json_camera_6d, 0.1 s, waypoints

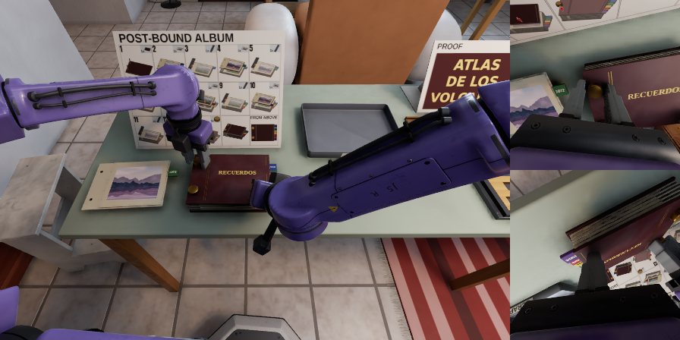R 18 48 566, -22 -3 97, -95 -23 -23, 0. L -144 -26 622, 0 60 80, 94 28 -21, 33. Base. Head 4 53. Camera 545, 0 -60 -80
{"right": {"position": [0.018, 0.048, 0.566], "rotation": [-0.233, 0.972, -0.021, -0.946, -0.232, -0.225], "gripper": 0.000}, "left": {"position": [-0.144, -0.026, 0.622], "rotation": [0.353, -0.751, 0.559, 0.936, 0.282, -0.212], "gripper": 0.033}, "base": [0.000, 0.000, 0.000], "head": [0.071, 0.930]}

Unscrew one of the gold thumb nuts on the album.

{"right": {"position": [0.018, 0.050, 0.568], "rotation": [-0.236, 0.971, -0.039, -0.948, -0.239, -0.212], "gripper": 0.000}, "left": {"position": [-0.143, -0.026, 0.624], "rotation": [0.352, -0.750, 0.559, 0.936, 0.281, -0.213], "gripper": 0.009}, "base": [0.000, 0.000, 0.000], "head": [0.072, 0.929]}
